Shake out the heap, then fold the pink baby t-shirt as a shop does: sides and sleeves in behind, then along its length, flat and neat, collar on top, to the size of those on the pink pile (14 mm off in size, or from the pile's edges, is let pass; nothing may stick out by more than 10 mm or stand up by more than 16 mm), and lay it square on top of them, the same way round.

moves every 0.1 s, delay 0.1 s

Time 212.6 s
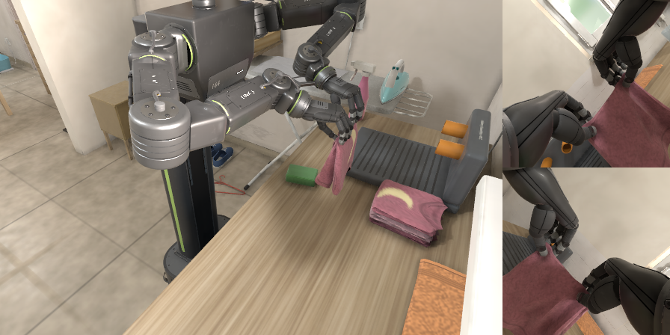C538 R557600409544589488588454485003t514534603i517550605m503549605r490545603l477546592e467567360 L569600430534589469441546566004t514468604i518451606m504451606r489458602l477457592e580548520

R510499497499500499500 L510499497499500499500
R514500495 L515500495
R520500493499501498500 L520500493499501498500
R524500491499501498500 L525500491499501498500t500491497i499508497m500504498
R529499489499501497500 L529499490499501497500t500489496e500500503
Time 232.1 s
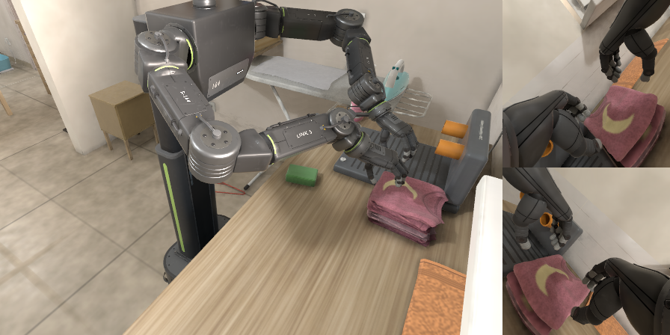C538 R588624399530595493592469475040t512513604i517565605m504565605r490566602l477567592e486584372 L603624423519595475440531573040t513487604i518435605m503435606r489435602l477433592e581566524

hold
hold
hold
Rt504502501i500503500m500501500
Rt525515499i501517499m500510501r500504500l499501500
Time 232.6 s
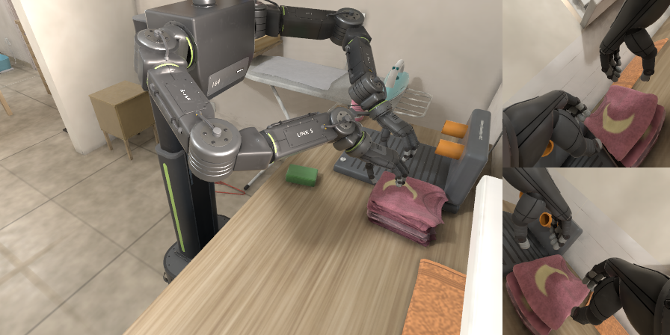C538 R588624399530595493592469475040t512513604i517565605m504565605r490566602l477567592e486584372 L603624423519595476439531573040t513487604i518435605m503435606r489435602l477433592e581566524

Rt542533488i503534492m500528501r499515500l497508498
Rt540550473i504547480m500547492r497534496l494519494
Rt517556463i504537478m500545485r497543486l492527487
Rt495544468m500529485r497539479l493525484
Ri501507493l495516487
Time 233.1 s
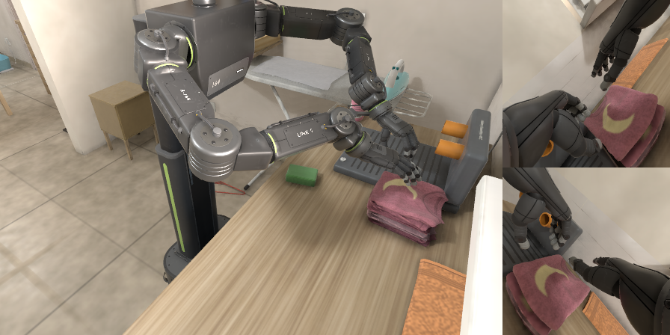C538 R588624399530595493592469475034t562570574i522616586m503616597r487606595l470590583e486584372 L603624423519595476439531573040t513487604i518435605m503435606r489435602l477433592e581566524

Rt493509494m500508492l498508492
Rt494504498m500507493l499504496 L499499500
Lt504498501i500497500m500499500
Ri500501499 Lt523487499i501484499m500490501r500496500l500499500
Rt499500500i500500499l500501499 Lt541468489i502466492m500470500r499480500l498493499
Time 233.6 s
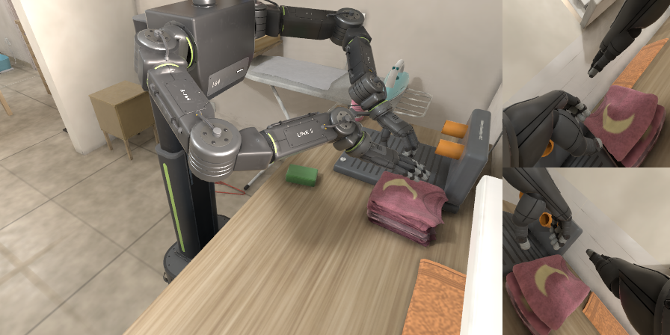C538 R588624399530595493592469475025t548587562i522621582m503629586r485621582l467603572e486584372 L603624423519595476439531573040t515486605i518433605m503434606r489434602l477433592e581566524

Ri500500499l500501498 Lt540452474i504453479m500452491r498464494l494482494
Rt499500500i500499500 Lt518444463i504463478m501451481r496453482l492476489
Rt499501500 Lt495454467m501467481r497467483l493474484
Rl500501499 Lt487473481i501493493l496482486
Rl500501499 Lt489488492m500495494r500493493
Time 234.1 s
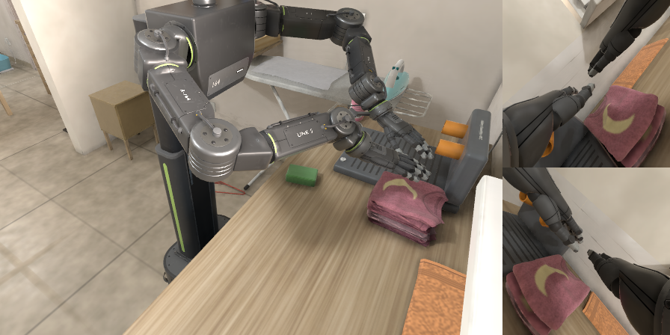C538 R588624399530595493592469475024t547587563i522620581m503629585r485621582l467603572e486584372 L603624423519595476439531573029t556420566i522382583m504374589r485383587l468403579e581566524

Lt494496498l499496495
R500501500t501500500l499501498 L500501500500500499500t497499500i500499499m500500499r500497497
R501504499499500498500 L501504499499499498500m500501500
R504510498498501496500 L504510497497499497500m500501500
R506516496498501494500t498501500l500501499 L506516495496499496500m500497496
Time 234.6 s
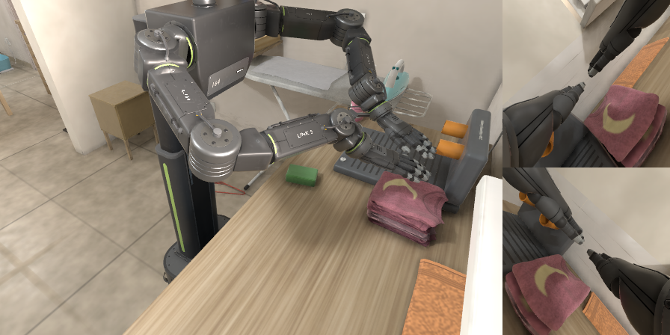C538 R588625398531595493591468475025t548587562i522620581m503629585r485621582l466603572e486584372 L604624423520595475439532573023t547413563i523379581m504375590r485378582l467397572e581566524

R509522494497502493500t497501500l500501499 L509522493494498495500r500500499
R511526493497502491500 L511526492493498494500t500499500r500501500
R512530492497503491500t499500500l500501498 L512530492492497493500
R512532492497503491500t502499500 L513532492493497493500
R510532493497502492500 L510532493494498493500r500499500e490533488
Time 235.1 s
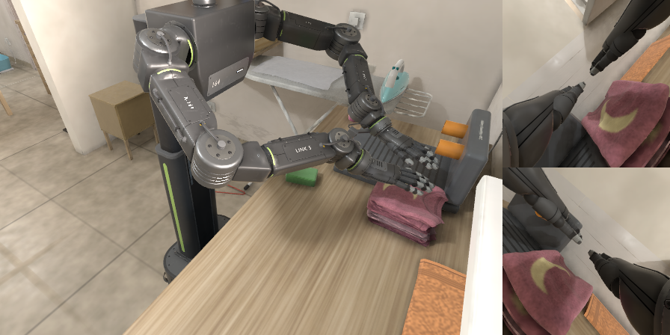C538 R593634395540591488587458474024t545588562i522620581m503629585r485621582l466604571e486592376 L609634420528591468440542568024t547413563i523379581m504374589r485379582l467397571e579577522

R508530494497502493500l500501499 L508530494495498495500
R505527496l500501499 L505527496496499496500
R503524498e504512512 L503524498r500500499
R501520499l500501499 L502521499
R500518500 L501519500
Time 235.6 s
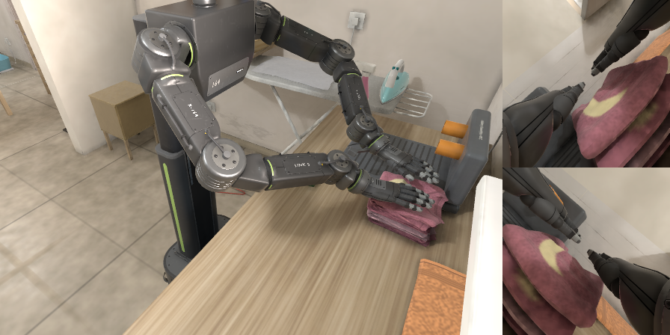C538 R597646393547587485583451473025t547587562i522620581m503629585r485621582l467604571e487601382 L612646417533587464442549565023t547413563i523379581m504374589r485379583l467397571e575589518

R500516500 L500516500r500499499
R499514500 L499513500r500498498
R499512500 L499512500
R499510500 L499510501r500498498
R499509500 L499509501m500501500
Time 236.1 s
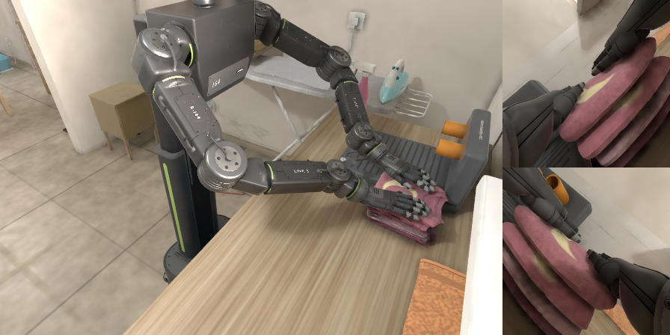C538 R597653393547587485583451473025t547587562i522620581m503629585r485621582l467604571e487604385 L613653417533587463442550564023t547413563i523379581m504374589r486378582l467397571e573594516

R499508501 L499508501m500497496
R499506501 L499506500
R499505500 L499504500
L499503500m500497496
Rt499500500 Lm500501500
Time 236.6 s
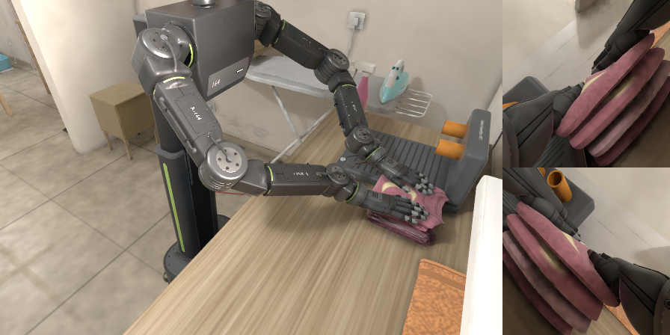C538 R597656393547587485583451473025t547587562i522620581m503629585r485622582l467604571e487606387 L613655417534587463442550564024t547413562i523379581m504374589r486378582l467397571e572596515

Lm500498497
Lm500497495
Lm500495494
Lm500496494
Rt500501500 Lm500499498
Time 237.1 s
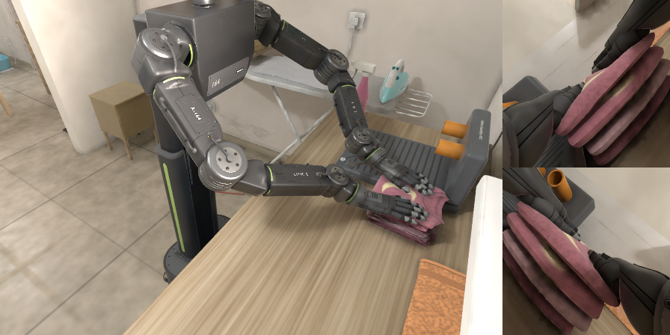C538 R597656393547587485583451473024t546587562i522620581m503629585r485622582l467604571e487606387 L613656417533587463442550564024t547413562i523379581m504373588r486378582l467397571e571596515

hold
Lm500501500
R499501500 L499501500
R499502500 L499502500m500496495
R499503500t500499501 L499503500m500495493
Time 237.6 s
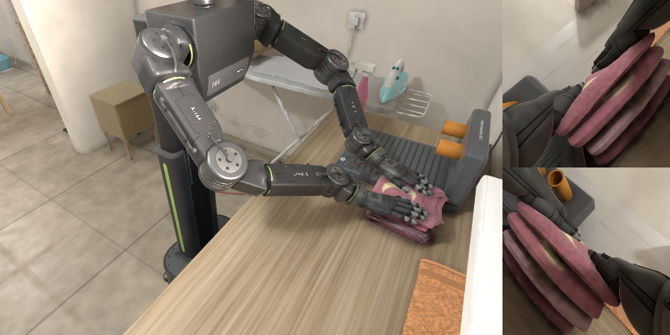C538 R597656393547587485583451473024t546588562i522620581m503629585r485622582l467604571e487606387 L613656417534587463442550564023t547413562i523379581m504375590r486378582l467397571e571596515

R500504500 L500505500m500495493
R500505500t501499501 L500505500m500499497e499500495
R500505500 L500505500m500499496
Lm500499495
Lm500498494
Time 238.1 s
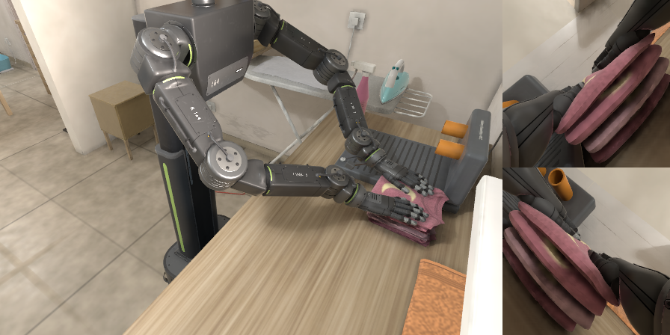C538 R597657393547587485583451473024t547587563i522620581m503629585r485622581l467604571e488606388 L613657417533587463442550564024t547412562i523379581m504371586r486378581l467397571e571596514

Rr499500501 Lm500500501
Lm500500503r499499498
Lm500502504
Rt501500500 Lt500501501m500501502
Rr500499501
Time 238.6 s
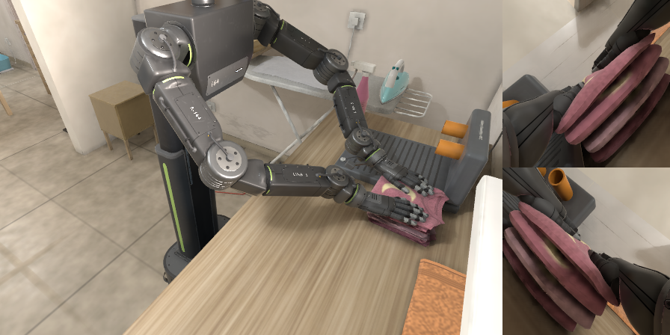C538 R597657393547587485583451473024t547587562i522620581m503629585r485622582l467604571e488606388 L613657417533587463442549564025t546412562i523379581m504371585r485378582l467397571e571596514

Lr500499497
Rt501499500 Lr500499497
Lr500499497
R501503499t501499501 L500504499r500499496
R502503499r501499500 L501504499t502501501r500498495
R503503498 L502503498r500498495
R504503497t500500501 L503503497r500501501
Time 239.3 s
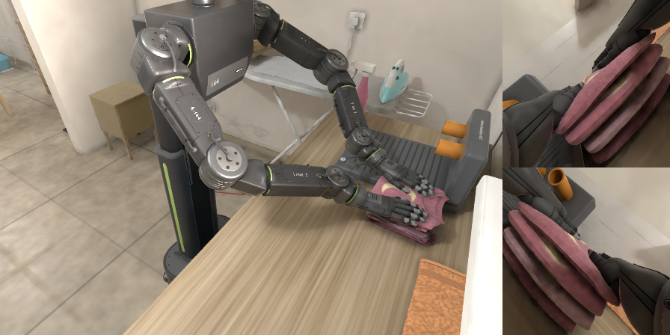C538 R597657393547587485583451473025t547587562i522620581m503629585r485622582l467604571e488606388 L613657417533587463442549564025t546413562i523379581m504371586r485378580l467397571e571596514

R504503497 L504503497r500500501
R504503497 L505503497
R504503497t498500500 L504503497r500501502
R503502497t497501500r500499501 Lt499500501r500502503
Rt496501500 Lr500501502
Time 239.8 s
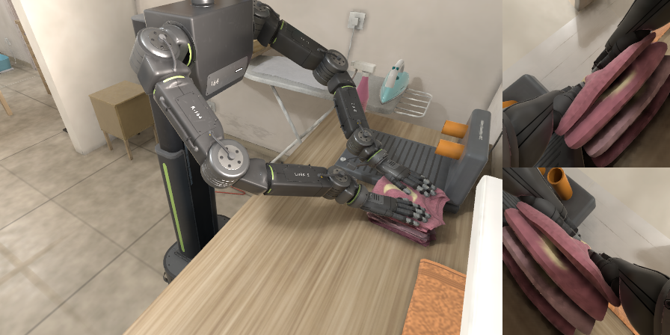C538 R598657392547587485583451473025t548587563i522620581m503629585r486621581l467604571e489606389 L614657416533587463442550564026t548413563i523379581m504371586r485377580l467397571e571596513

Rt499500501 L502503499
Rt499500501r499499501 Lt498499500
R501503499t502499501
Rr499500502
Rt502499500 Lt499500500
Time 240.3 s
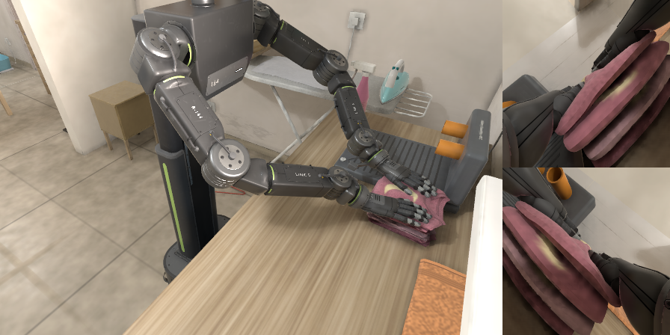C538 R599657392547587485583451473024t546587563i522620581m503629585r485621582l467604571e489606389 L614657416533587463442550564025t547413562i523379581m504371586r485378581l467397571e571596513

Rt502499500r500500501
Lt499500500
Rr500501499
Rt501500500r500501498
hold
R500501500r500501498 L500502499t500500501
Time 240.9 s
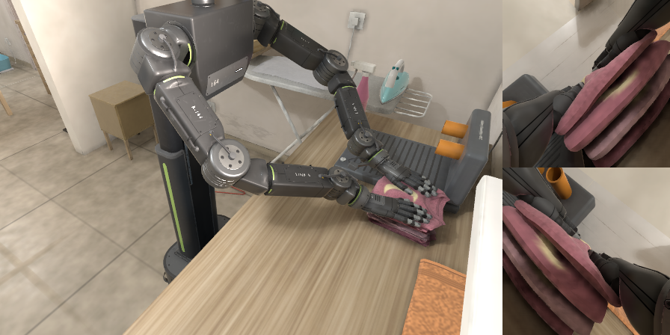C538 R599657392547587485583451473024t547587562i522620581m503629585r485622582l467604571e489606389 L614657416533587463442550564025t546412562i523379581m504371586r485378581l467397571e571596513

R500500500r500501498 L500501499
R500498500 L500498500
R500495500 L500495500
R499492500 L499493501t500500501
R498490501t500500501r500502496 L499490501
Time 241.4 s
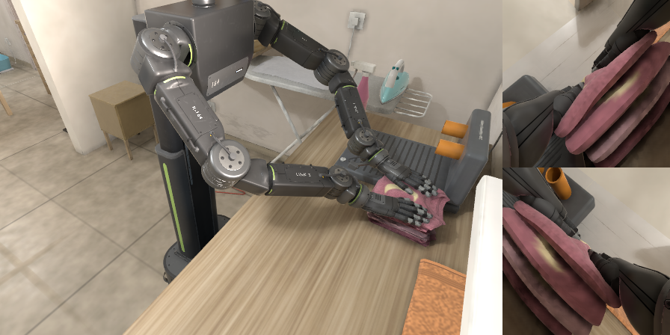C538 R599656392547587485583451473024t547587562i522620581m503629585r485621583l467604571e489606389 L614656416533587463442550564025t547413563i523379581m504371586r485378581l467397571e571596513

R498487501r500502497e500492493 L498487501t501500500
R497485502t501500500e500491492 L497485502
R497483502t499501500r500502498e500490492 L497483502
R497481501t500500499e499490492 L497480502
R497479501t501500500e499490492 L497479501t499499500
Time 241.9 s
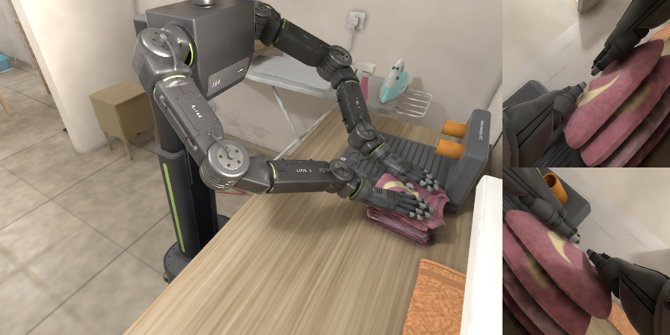C538 R598651392547587485583451473025t547587563i522620581m503629585r485621583l467604571e488603386 L614651416534587463442550564026t548413563i523379581m504371586r485378581l467397571e573593515

R497478501t499500500r500502498e499490491 L497478502
R496476502t499500500e499488490 L497477502501500501500
R495475503501500502500 L496475503502500502500
R494473503501500503500 L495472504503500503500
R493471503502500505500 L494470505504500504500
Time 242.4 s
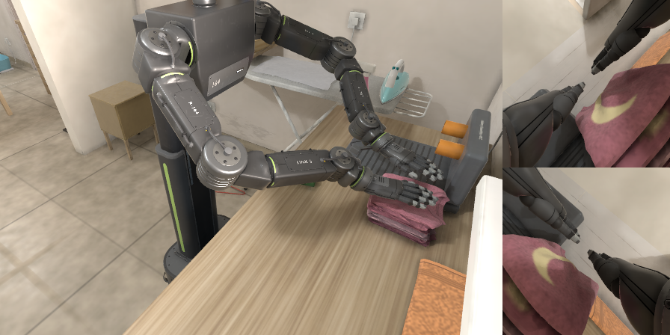C538 R597641393546588485583452473025t546587562i522620581m503629585r485623581l467604571e487598381 L613641417533588464441548565025t547413563i523379581m504371586r485378581l467397571e576587518

R492469503502500507500 L493470506505500505500
R491470503503499508500 L493470506506500505500e508468503
R491472503503499508500 L493472506506500505500e507468501
R492475503502499507500 L493475506506500505500e506469499
R493480502502500506500 L494480505505500504500e504475499
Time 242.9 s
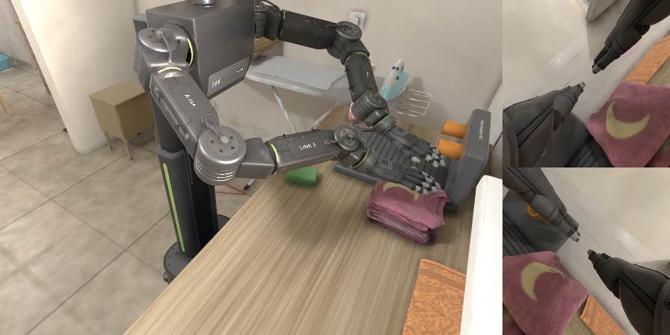C538 R594630394537592488588461472025t546587562i522620581m503629585r485623581l467604571e487590376 L611630419527592471438540568025t547413563i523379581m504371586r485378581l467397571e579575520

R495485502 L496485504504500503500e502485500
R497491502501500503500 L497491502e501491498
hold
hold
hold
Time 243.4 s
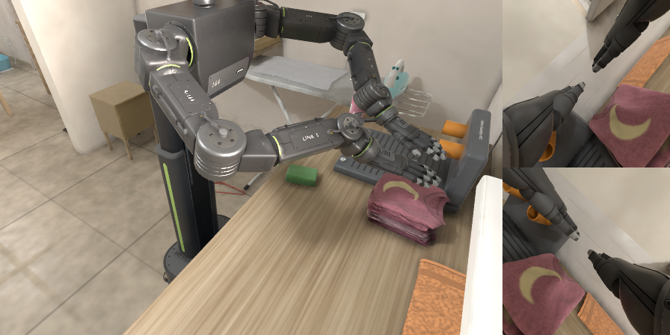C538 R593625394533594490589466471025t546587562i522620581m503629585r485623581l467604571e488585374 L609625421524594475437535569025t547413563i523379581m504371586r485378581l467397571e580568520

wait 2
R499500500501501499500 L499499500499500501500
R499500500503502498500 L499500500498499502500
R500501500505503497500 L500501500495497504500
R500501500508505496500 L500502499493495506500
R501502500510507494500 L500502499490493508500
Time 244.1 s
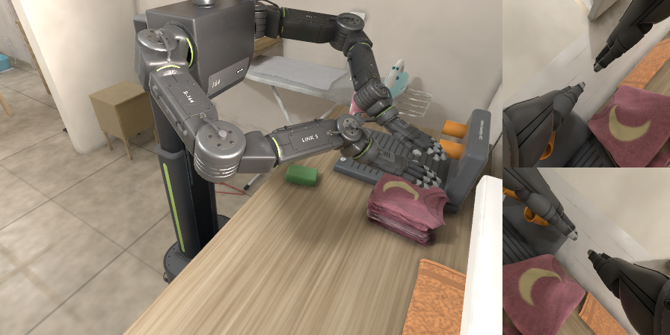C538 R593626394534594492588465468025t546587562i522620581m503629585r485623581l467604571e488586374 L609626420521594472435535567025t547413563i523379581m504371586r485378581l467397571e580569521

R501503500513508493500 L500503498489492509500
R501504500515509492500e496513504 L501503498487491510500
R502504499517510492500 L501504498486490512500
R502505499518511491500 L501505498484489513500
R502506499519511490500 L501506498483489513500
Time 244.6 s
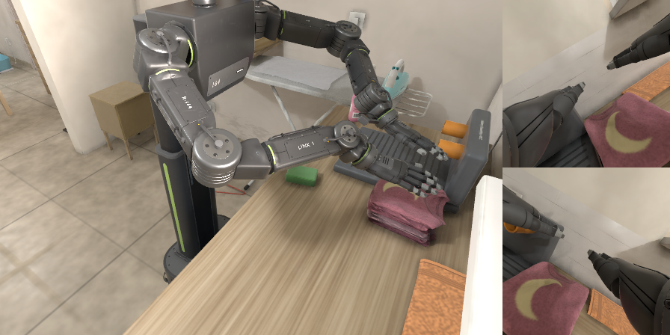C538 R594627394543590506580465450025t546587562i522620581m503629585r485623581l467604571e486591376 L610627419512590459422535552025t547413563i523379581m504371586r485378581l467397571e580575522

R502506499519511490500 L501506498483489514500
R502506499519511490500 L501506498483489514500
R502507499519510490500 L501506498483490514500e494520501
R502507499519509490500 L501507497484491513500
R502507498518508491500 L501507497485492512500
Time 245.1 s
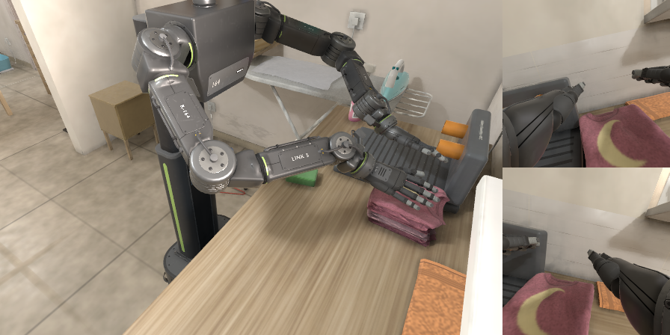C538 R596629395557579522566472430025t546587562i522620581m503629585r485623581l467604571e483599379 L610629417503579439409528532025t547413563i523379581m504371586r485378581l467397571e577584525

R501507498516507491500e496514508 L502507498486493511500
R501507498515505492500e496512507 L502506499486495510500
R501507497514504492500 L503506499486496510500
R502506496514503492500 L503507499486497510500
R502507496514503491500 L503507499487497510500
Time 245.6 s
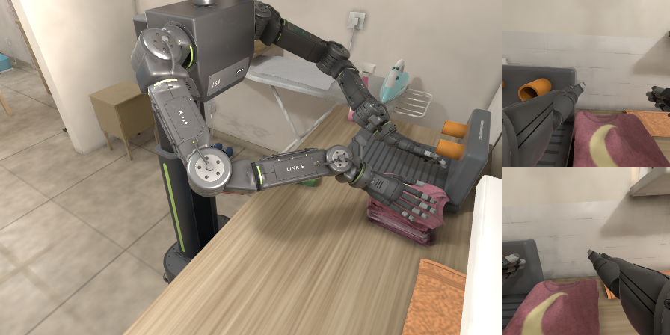C538 R598632394568566534557482420025t546587562i522620581m503629585r485623581l467604571e480606382 L612632416497565424404518519025t547413563i523379581m504371586r485378581l467397571e574592526

R502507496514502491500 L504508499487498509500
R502509496514502491500 L504508498487498508500
R502509496513502492500 L504508498487498508500
R502508496512502492500 L503508499488498507500
R501508497510501493500 L502508499489499506500
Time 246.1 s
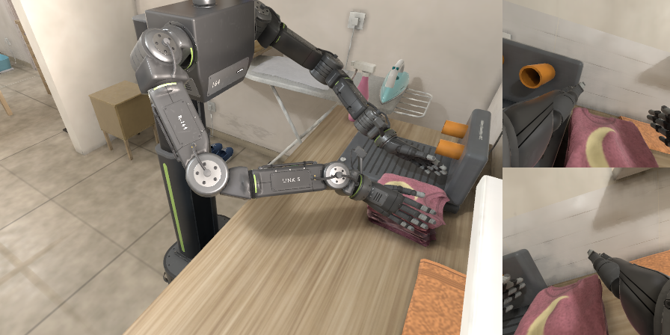C538 R599635392575549543554492416025t546587562i522620581m503629585r485623581l467604571e479611386 L613635414492550414401508514025t547413563i523379581m504371586r485378581l467397571e570600525

R501508498508501494500 L502508499491499505500
R501509499507501495500 L501509498493499505500
R501510500506501496500 L501510498494499504500
R502511502505500497500 L500510497495500503500
R502510502504500498500 L499510497496500503500
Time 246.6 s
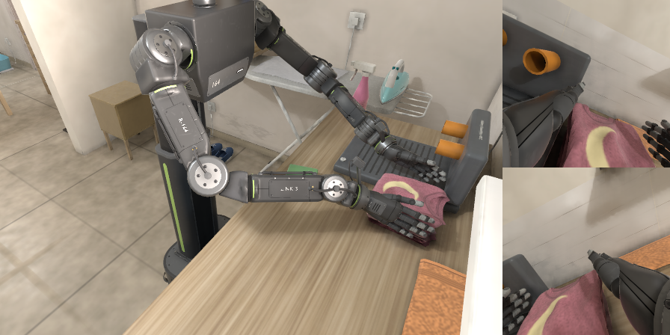C538 R600639392579538548552498415025t546587562i522620581m503629585r485623581l467604571e479615391 L614639413490539408401503512025t547413563i523379581m504371586r485378581l467397571e565607523

R502509502503500498500 L499508498
R501507502 L498507498498500502500
hold
hold
R499500501
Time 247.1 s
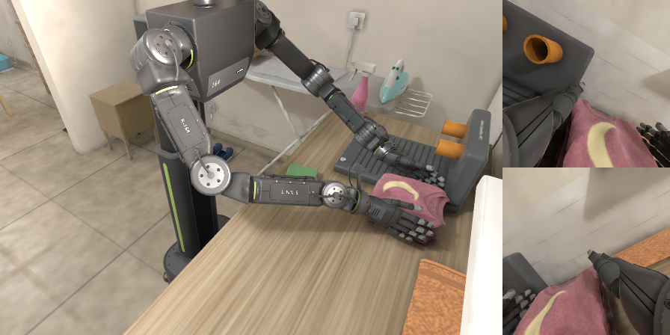C538 R601642392580535549552500415025t546587562i522620581m503629585r485623581l467604571e480617394 L614642412488535407401500513025t547413563i523379581m504371586r485378581l467397571e562610521

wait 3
R499499501
R500499502 L498499499
R501499503 L497500498
R502500504 L496500497
R502500506 L496500496
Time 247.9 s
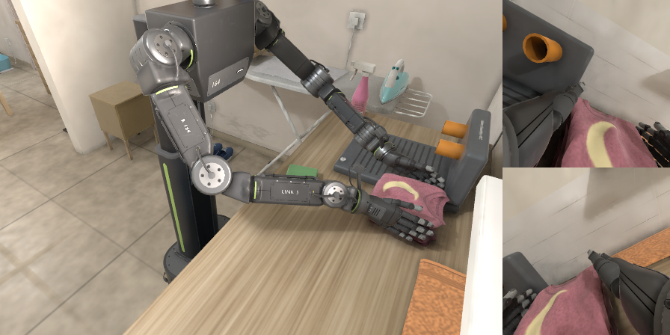C538 R602642393580535549552500415025t546587562i522620581m503629585r485623581l467604571e480617394 L614642412488535407401500513025t547413563i523379581m504371586r485378581l467397571e562611520

R502500507 L496500495
R502500507 L495500495
R503500507 L495500495
R503500507 L495500495
R503500506 L496500496
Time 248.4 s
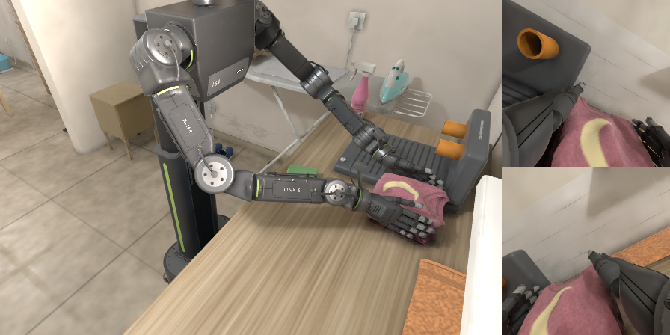C538 R603642395580535549552500415025t546587562i522620581m503629585r485623581l467604571e482618396 L612642410488535407401500513025t547413563i523379581m504371586r485378581l467397571e561611519

R502500504 L496500497
R501499503 L497499498
R500499502
hold
L499499500
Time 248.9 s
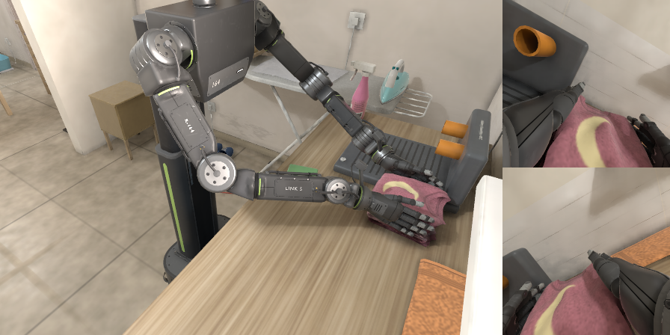C538 R604643397580535549552500415025t546587562i522620581m503629585r485623581l467604571e483618398 L612642408488535407401500513025t547413563i523379581m504371586r485378581l467397571e561612518

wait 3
R499499501 L498499500
R499499501501499500500 L498499500500501500500
R499499502501498500500 L498499500500502500500
R499499502500497500500 L498499500500503500500
R499499502500496500500 L498499500500504500500
R499499502500496500500 L497499499500504500500
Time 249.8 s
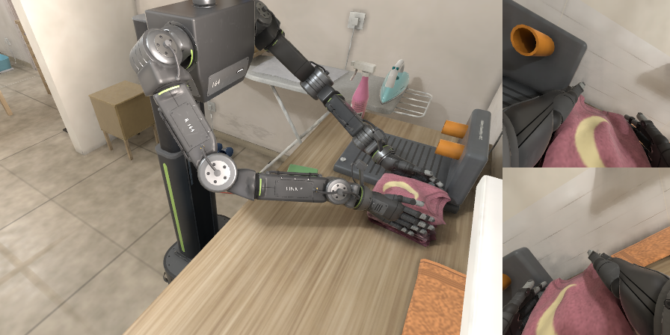C538 R604643397579535551554500416025t546587562i522620581m503629585r485623581l467604571e483617397 L611642408486535407401500515025t547413563i523379581m504371586r485378581l467397571e561611518

R499498501500496500500 L498498499500504500500
Rr500499500
R499499502500498500500 L498499500
Lr500501501
hold
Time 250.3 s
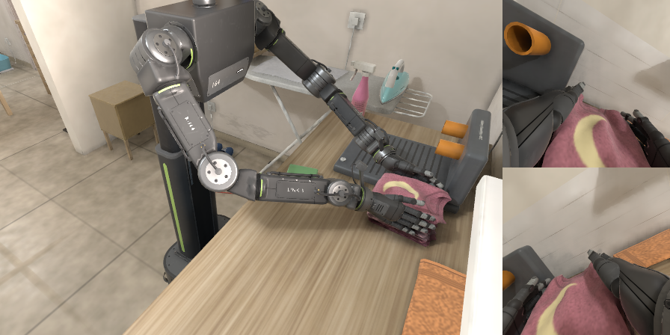C538 R604643398577535554557500418025t546587562i522620581m503629585r485622582l467604571e484615394 L611642408483535408402500519025t547413563i523379581m504371586r485377581l467397571e563609518

hold
R499499501
Lr501502503
Rr500500498
Rr500500498 L498500499r501503503
Rr500500498
Rr500501497 Lr500503503
Rr500501496
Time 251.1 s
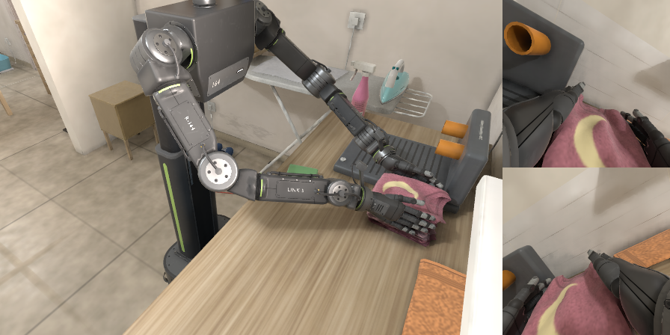C538 R604642398577535554558500418025t546587562i522620581m503629585r485622582l467604571e484615394 L611642408483535408402500519025t547413563i523379581m504371586r485377581l467397571e563609517

Rr500502495
Rr500502495 Lr501503504
Rr500501496
Rr500499500
Rr500498503 Lr500502502
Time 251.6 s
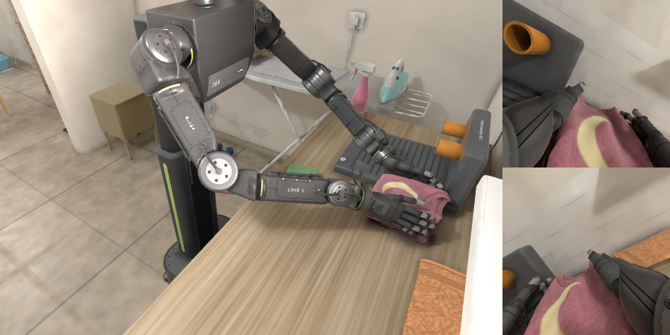C538 R604642398576535554558500418025t546587562i522620581m503629585r485624576l467604571e484615394 L611642408483535408402500519025t547413563i523379581m504371586r486379583l467397571e563610517

Rr500498505
Lr500501501
Rr501498504
Rr501498504 Lr500501501
Lr500501501
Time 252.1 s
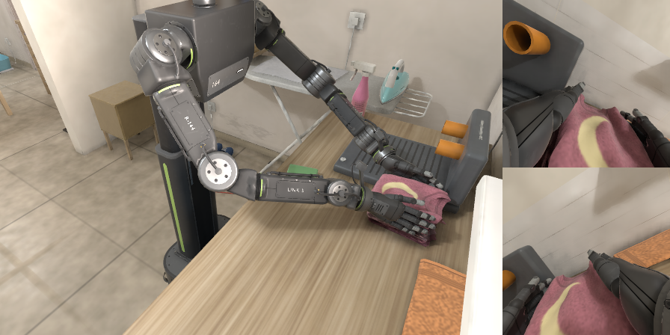C538 R604642398576535554558500418025t546587562i522620581m503629585r485624578l467604571e484615394 L611642408483535408402500519025t547413563i523379581m504371586r485379583l467397571e563610517

Rr500496505 L499499501
R499499500r500495505 Lr500501501
R498499499r500496505 L500499502
R497499497500501500500 L501499503500499500500r500501500
R496499496500502500500 L502498505500498500500
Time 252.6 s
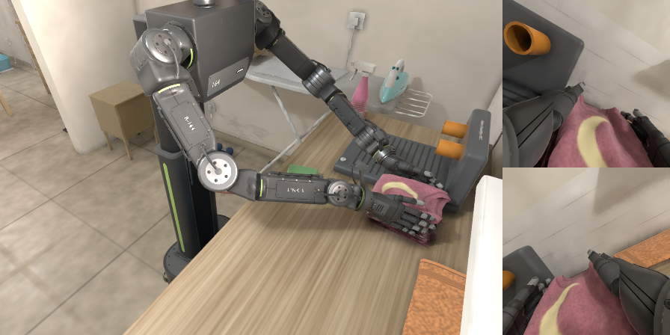C538 R604642397577535554558500418025t546587562i522620581m503629585r485622581l467604571e483615394 L611642408483535408402500519025t547413563i523379581m504371586r485379582l467397571e563609517

R495499494r500495505 L503498506
R494499493500503500500r500499501 L504498507500497500500r500499500
R494499492500503500500r500501498 L504499508500497500500r500499499
R494499493500503500500r500503496 L504499507500497500500
R495498493500503499500r500503497 L503498507500497500500
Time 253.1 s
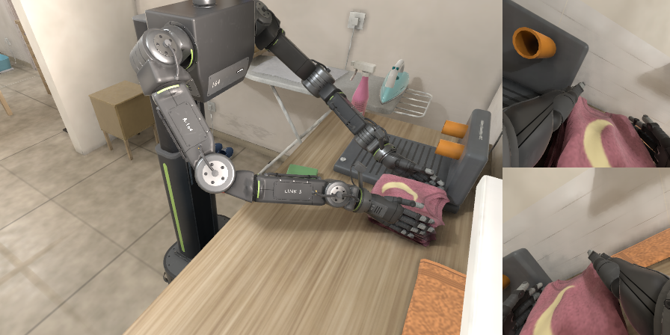C538 R603642395578535551555500416025t546587562i522620581m503629585r486619585l467604571e482616394 L612642410485535408401500516025t547413563i523379581m504371586r485379582l467397571e563610519

R495498494 L503498505r500499500
R496499496 L502499504
R497499497500501500500 L501499503500499499500
hold
hold
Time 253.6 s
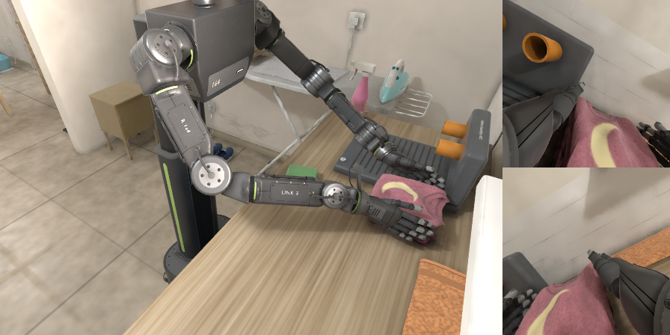C538 R602642392580535549553500415025t546587562i522620581m503629585r485622582l467604571e480617394 L614642412488535407401500513025t547413563i523379581m504371586r485378582l467397571e562610520

hold
R497499499
R495498496
R493498493
R491497491
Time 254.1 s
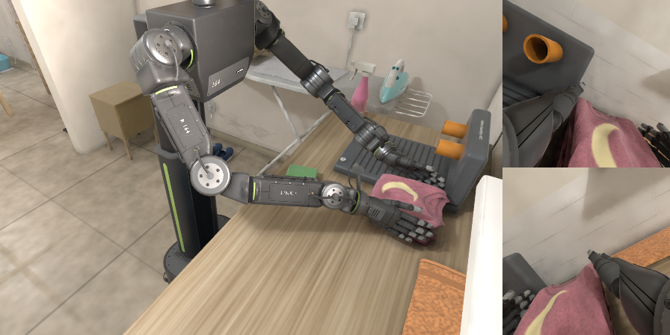C538 R601642391580535549552500415025t546587562i522620581m503629585r485622582l467604571e480617394 L614642412489536407401501513025t547413563i523379581m504371586r485378582l467397571e562611521

R491497491
R493497493
R495498496
hold
hold
